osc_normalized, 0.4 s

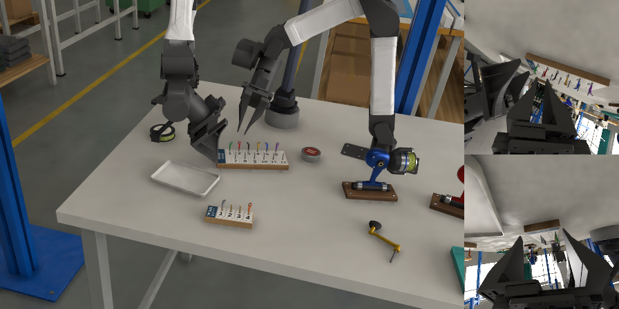R 302 -80 34, -32 61 -72, -89 -46 0, 75. L 211 -41 61, 75 -2 -66, -21 94 -26, 16. Camera 1162 315 613, -79 -31 -53, -41 91 7

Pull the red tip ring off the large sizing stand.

[-0.008, 0.014, -0.015, 0.000, 0.000, 0.000, -1.00, 0.023, 0.008, -0.018, 0.003, -0.001, 0.004, 0.57]
